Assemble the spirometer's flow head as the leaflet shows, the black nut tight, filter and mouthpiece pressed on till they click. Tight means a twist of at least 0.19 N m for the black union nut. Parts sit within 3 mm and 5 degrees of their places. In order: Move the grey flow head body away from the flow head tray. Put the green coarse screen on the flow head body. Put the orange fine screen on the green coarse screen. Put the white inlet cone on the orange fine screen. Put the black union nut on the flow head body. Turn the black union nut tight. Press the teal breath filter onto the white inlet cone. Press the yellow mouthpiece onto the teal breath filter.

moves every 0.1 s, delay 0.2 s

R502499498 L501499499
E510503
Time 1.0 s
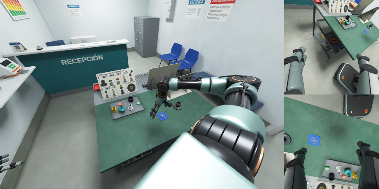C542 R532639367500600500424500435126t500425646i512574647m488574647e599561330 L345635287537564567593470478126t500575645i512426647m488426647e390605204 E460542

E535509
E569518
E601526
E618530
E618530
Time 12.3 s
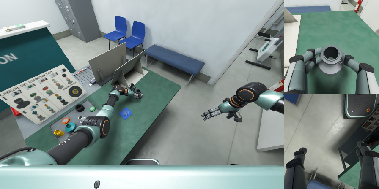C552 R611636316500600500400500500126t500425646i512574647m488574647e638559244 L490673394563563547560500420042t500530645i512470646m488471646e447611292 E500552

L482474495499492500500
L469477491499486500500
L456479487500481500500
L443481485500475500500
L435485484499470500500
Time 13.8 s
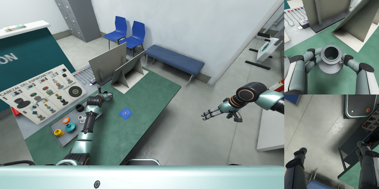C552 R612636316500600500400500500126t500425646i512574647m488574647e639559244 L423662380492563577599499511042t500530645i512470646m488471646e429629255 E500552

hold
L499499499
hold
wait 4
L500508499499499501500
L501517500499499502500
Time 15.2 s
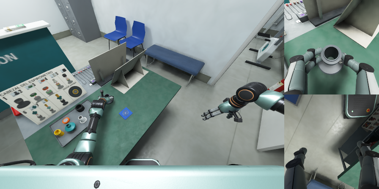C552 R611636316500600500400500500126t500425646i512574647m488574647e639559244 L423673381489564576599503512042t500529645i512470646m488471646e431629256 E500552

hold
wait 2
L499507498t500484495i500514497m500513497
Lt500501500i500501500m500501500
Lt500501500i500499500m500499500
Lt500502500i500498500m500498500
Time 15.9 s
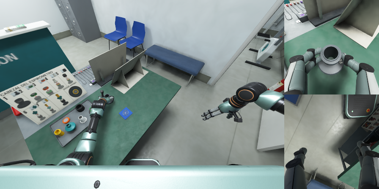C552 R611636317500600500400500500126t500425646i512574647m488574647e638559245 L423673381489563577599503512044t500530644i512469646m488470646e431629258 E500552

L499501498t500503500i500497500m500496500
Lt500508500i500493500m500491500
L500497498t500509501i500492500m500490500
L500497497t500507501
L500493492t500504501i500497500
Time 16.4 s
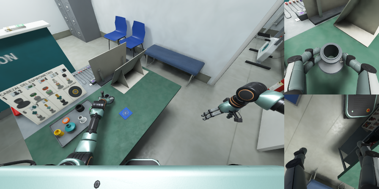C552 R611636316500600500400500500126t500425646i512574647m488574647e639559244 L423675380489564576599503512055t500536645i512463647m488465646e431629257 E500552

L500488484499500500500t500502500i500499500
L498481475495498499500
L493476468490494497500
L480478473482487494500
L467484481475481492500
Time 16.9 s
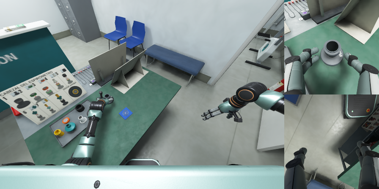C552 R611636316500600500400500500126t500425646i512574647m488574647e639559244 L422668371487569571599502516066t500542645i512459647m488459646e430630250 E500552

L454489485477475491500
L446493485480471491500
L454498487478476489500
R499498497 L466499491475483484500
L476499494475488483500
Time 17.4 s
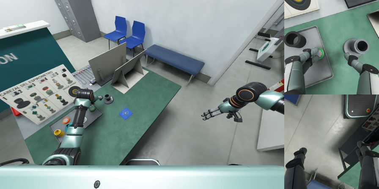C552 R611636316500600500400500500126t500425646i512574647m488574647e639559244 L403664362478591536586500551066t500542645i512459647m488459646e418625260 E500552

L482501496479491484500
L489507497486494489500
L494512497493497494500
L498509498
L499502499
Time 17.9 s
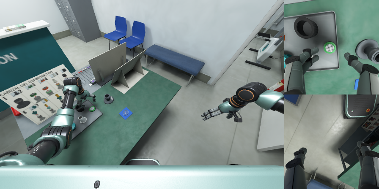C552 R611636316500600500400500500126t500425646i512574647m488574647e639558244 L394667359500600499575501566066t500542645i512459647m488459646e408612281 E500552

L500499499
hold
hold
hold
hold
hold
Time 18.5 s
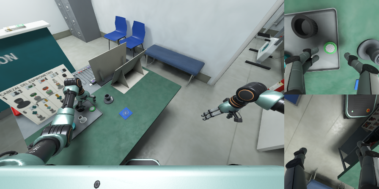C552 R611636316500600500400500500126t500425646i512574647m488574647e639558244 L393668359501600499575501566066t500542645i512459647m488459646e408611281 E500552

hold
L499509496501500500500
L499519494t500496500i500503500m500503500
L499527494501500500500t500499500i500501500m500501500
L500527497t500494500i500504500m500505500
L500523498t500501500i500501500m500500501
L500515499i500499500m500499500
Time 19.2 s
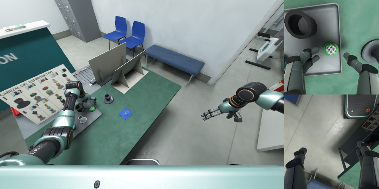C552 R611636316500600500400500500126t500425646i512574647m488574647e639558244 L393676357501600500575500566062t500540645i512460647m488460646e410613280 E500552

L499507499i500499500
hold
L499500499
Li500499500
Li500504500m500504500
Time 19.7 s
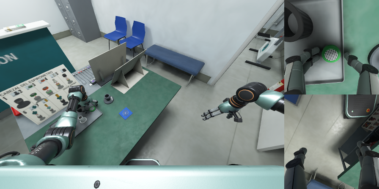C552 R611636316500600500400500500126t500425646i512574647m488574647e639558244 L393682357500600500575500566063t500541645i512461646m488460646e410613280 E500552

Li500512500m500512500
Lm500512500
Li500507500m500507500
Lt500494500i500499500m500499500
Lt500489499i500501499m500501499
L500499499t500485498i500505499m500504499
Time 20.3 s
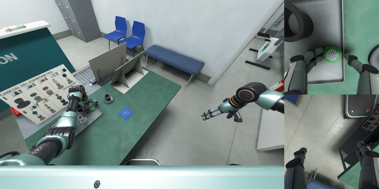C552 R611636316500600500400500500126t500425646i512574647m488574647e639558244 L393682357500600500575500566054t500541645i512471647m488471647e410613280 E500552

L499492499t500488498i500505499m500505499
L501482500501501501500t500486497i500511498m500510498
L509471504505506503500m500511498
L519466507508512505500
L516477505506510504500
